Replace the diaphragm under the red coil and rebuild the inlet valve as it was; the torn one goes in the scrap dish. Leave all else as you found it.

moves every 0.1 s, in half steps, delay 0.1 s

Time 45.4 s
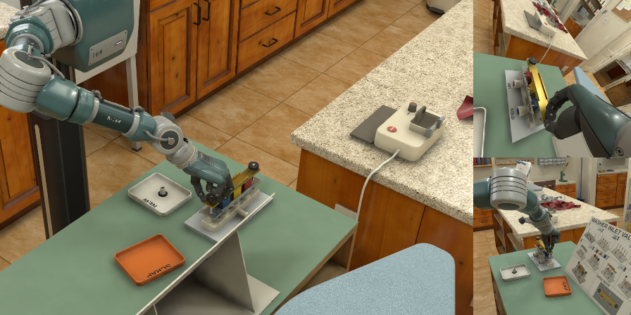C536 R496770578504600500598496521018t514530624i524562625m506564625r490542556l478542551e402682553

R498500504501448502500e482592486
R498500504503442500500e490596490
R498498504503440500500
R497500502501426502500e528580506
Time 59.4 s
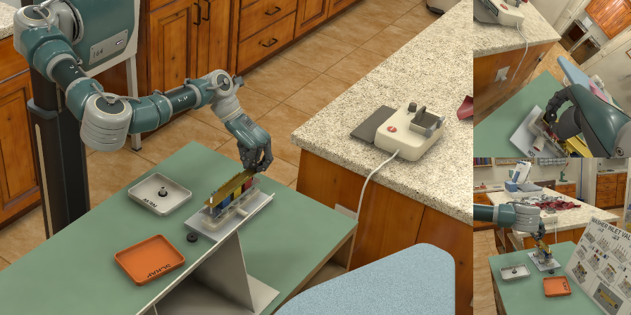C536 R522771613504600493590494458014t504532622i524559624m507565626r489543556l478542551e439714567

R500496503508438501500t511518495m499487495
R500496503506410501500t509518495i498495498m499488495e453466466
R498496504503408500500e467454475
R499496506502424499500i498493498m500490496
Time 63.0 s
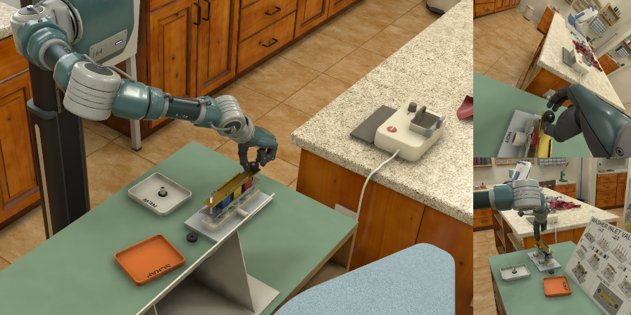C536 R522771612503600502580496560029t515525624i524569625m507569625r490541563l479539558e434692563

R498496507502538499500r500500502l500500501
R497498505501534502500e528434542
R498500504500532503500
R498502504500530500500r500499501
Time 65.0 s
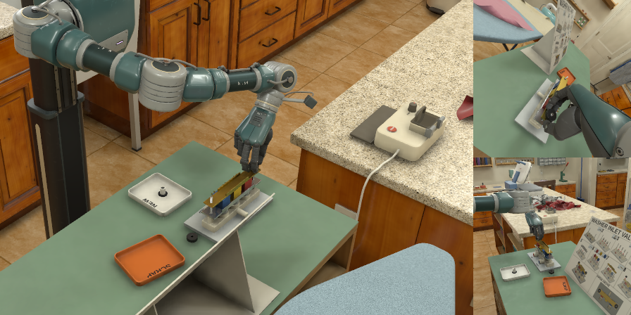C536 R523771612498600497445496416023t515528624i524563625m507569625r490540566l479539559e466708597

Ri499502500
R498500504t499504500
Rt500503499i499495499m500498500
R497500502500482500500t500507497i499492499m500496499r500501498l500500498
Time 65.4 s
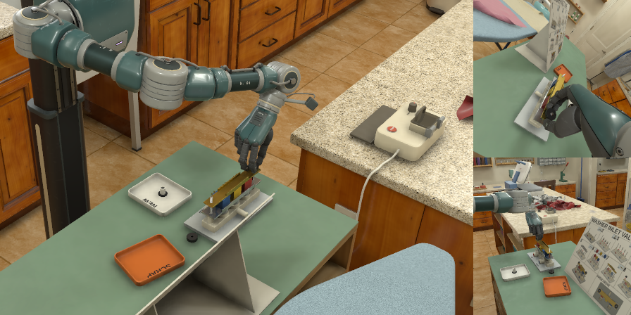C536 R523771613498600496443496418021t515531625i524566625m507570625r490540566l479539559e467708599

R497500502500436500500r500500497l501500497e479498461
R494500502500396500500t500507498m500496499
R494500502502378499500t500508498i499493498r500500497l501501497e451490419
R494500502500376500500t501510497i499493498m500496499r500500497
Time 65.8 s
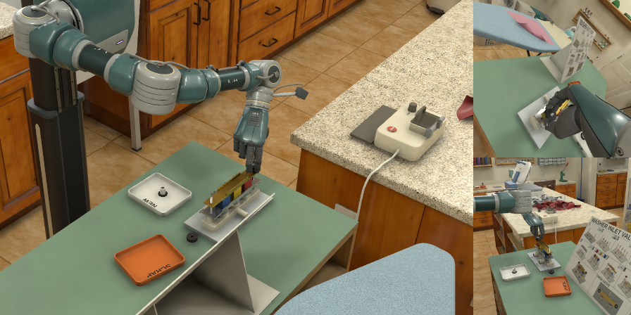C536 R523771613500600496491496401019t516532624i524563626m507568625r490540563l479539557e463707592

R494500502500376500500t501512497l500500498
R494500502500376500500t501513496i499493498m499496499r500500497l500500498e426464416
R494498499502376499500t500512496l500500498
R494498499502378499500t500513496i499492497m500495498r500501497l500501498e413476426
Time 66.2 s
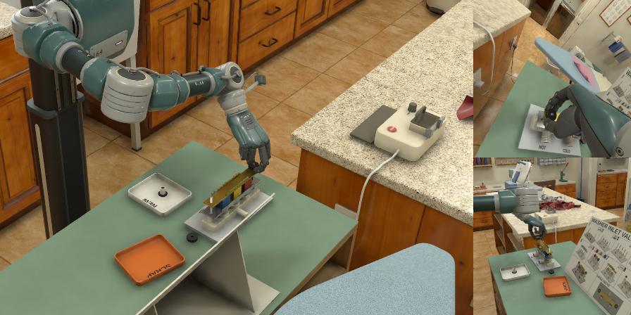C536 R522771613503600496572496431017t516532624i524563626m506567625r490540560l479540554e450702575

R494500499502386499500l500501498
R496500501502396499500
R497500500502416499500r500501499l500501499e468468482
R500498500502438499500
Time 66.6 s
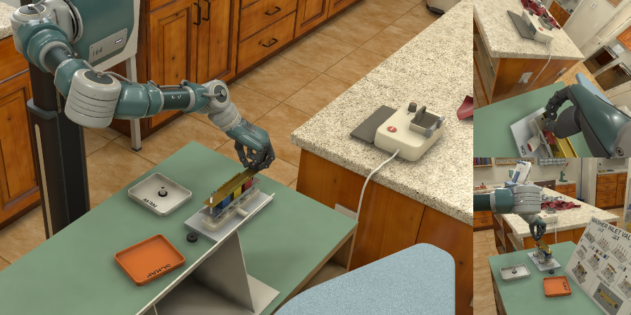C536 R521771613504600499600496503017t515533624i524562625m506568625r490541557l478541552e434697563

R500498500503450500500
R500498500503452500500t502509498i498493499m500495499r500501499
R501498502502452499500t502507498i499494499m500496499
R501498502499450498500e494540492
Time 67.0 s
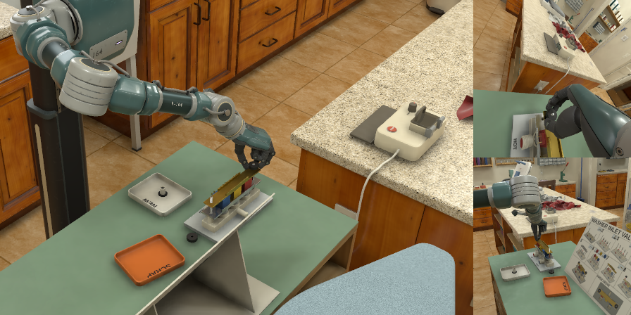C536 R521771612503600502592496540017t515532624i524562625m506567625r490542557l478541551e433690562

R501500502499448498500t501509497m500498499r499501499e486582486
R501500502500446500500i499495499e489602493
R500500503500446500500e501592504
R500500503500440500500t500513496i498494498m500497499e512576516
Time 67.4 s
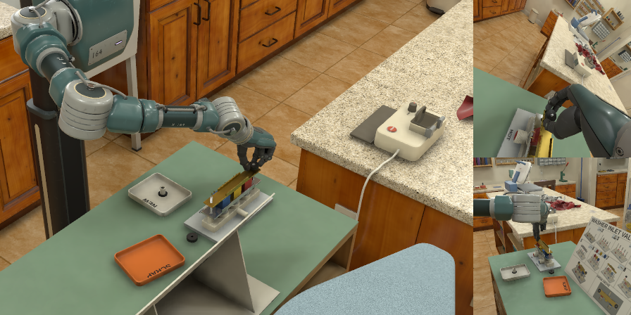C536 R521771612503600503571496570018t516531624i524562626m506567624r490543556l478542551e431702561

R501500502500422500500t500514496i498493497m500496499
R501500502500404500500
R502500503500390500500
R502500503500380500500i499493498e609500595
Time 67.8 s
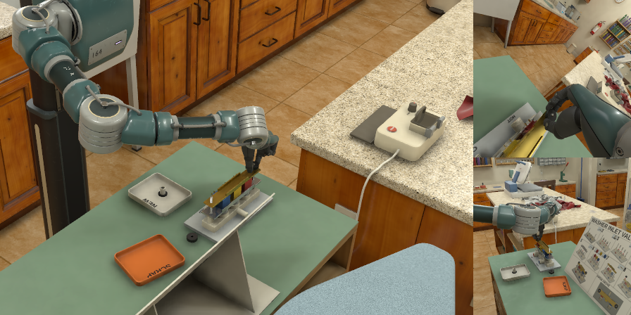C536 R521771612501600504520495598017t516532624i524562625m506566624r489543556l478542551e438715567

R504500505500374500500t500513496
R502500506497376500500t500511497i499494498m500497499
R501500507498396501500t500504499i499497499m500499500
R501498507498420501500t499500500i499500500m500501500
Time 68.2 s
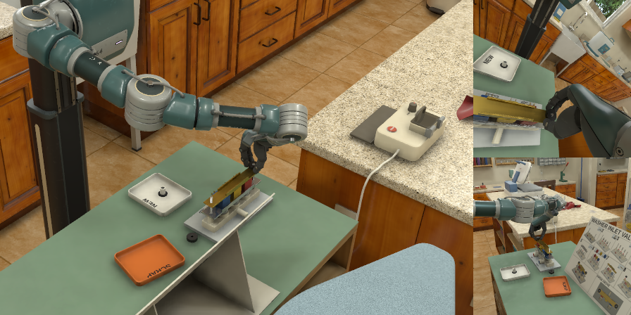C536 R522771611498600504438495579018t517531624i524562625m506566624r489543556l478542551e459714588

R499498508497434500500t499499500i500501500m500502500
R498500507496438501500t498499500i500501500m500503500e532478576
R498500504496484501500t498499499i500502499m500503500
R498496501496554501500t498500499i500503500
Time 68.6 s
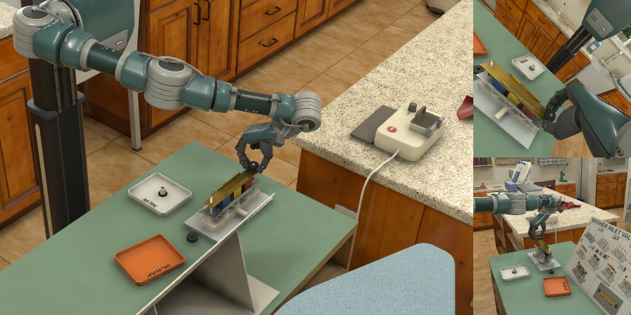C536 R522771612496600503410495544024t517528625i524564625m506568624r489543556l478542551e468711604

R493496498497602500500m500499500e446502387
R491496495498620501500t499500500m500498500
R492494499500624500500e399500366
R494494502500626500500
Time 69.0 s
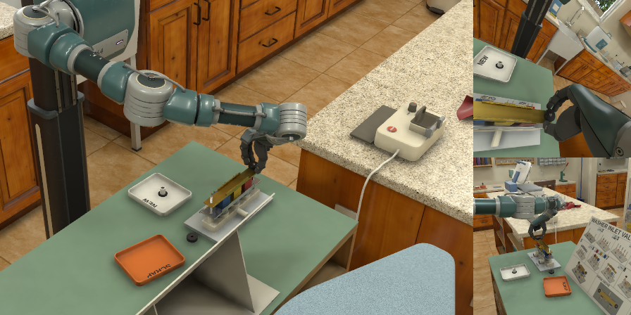C536 R522771612498600504461496592025t515527624i524566625m506568624r489543556l478542551e459710586

R495494504500622500500t500499500i500502500r500499502l500500502e397488403
R497498505500616500500r500498504
R498500507502604499500t500498500m500501501r500499503l501497503e433456448
R498500507502582499500r500499507l501499503
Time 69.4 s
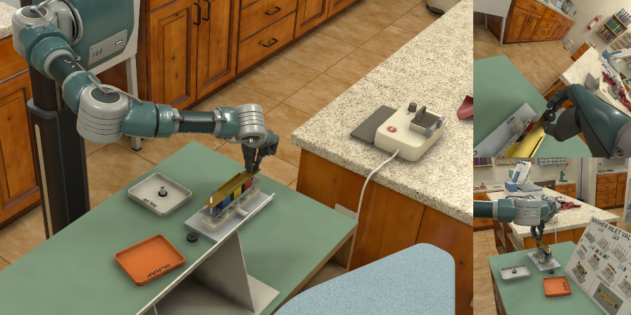C536 R521770612501600503543496590027t515526624i524568625m506567624r490541559l478541553e438708565

R498498504499564498500
R498498504499556498500l500500502
R499500506499554498500r500500502l500500502
R498500504500550500500r500500502
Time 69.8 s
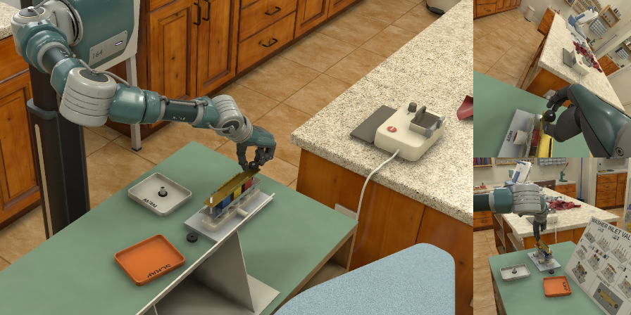C536 R521770612503600502580496560028t515525624i524568625m507569625r490541564l478540556e432695561

R498498504501546502500l500500502e510454513
R497500505501546502500e499500498
R498502504500546500500e494540489
R500500503499546498500l501500501e493560488
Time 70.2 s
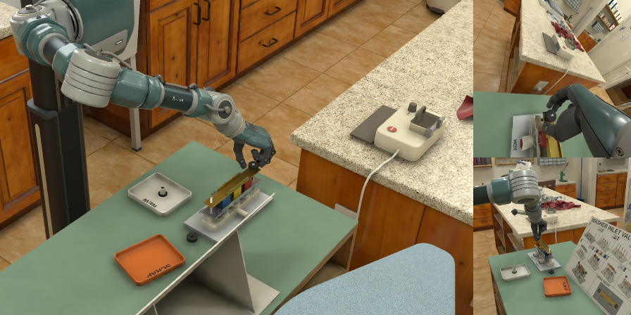C536 R521770613504600502595496530029t515525624i524568625m507569625r490541566l478540558e434686563

R500500503498550501500e495568491
R501500504498570501500
R502500503498594501500l500499501
R504498505499610498500
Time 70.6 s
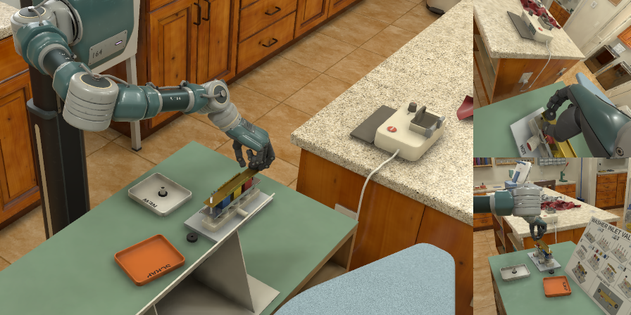C536 R521770612504600500599496486029t515525624i524568625m507569626r490541566l479540559e433698562

R504498505497618500500
R504500505498622501500e585532575
R501502504498624501500l501500500e586520585
R500504503497626502500e579518590
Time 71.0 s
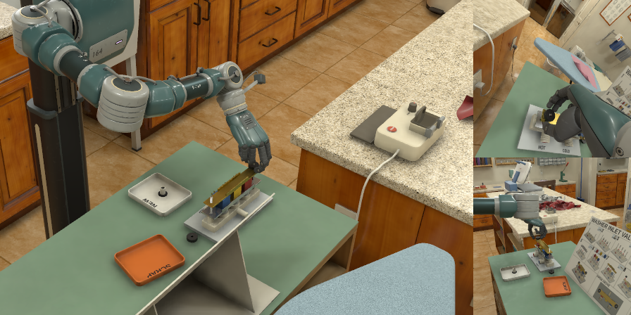C536 R522770612503600498555497416028t515525624i524568625m507569625r490541566l478539560e448706573

R500504503498624504500i500499500m500498500e573498592
R502500503500624503500t500504501i500495500m500495500
R501498502498622501500m500495500e553508586
R498502504500588503500t500504500i500495500m500494500e533500561
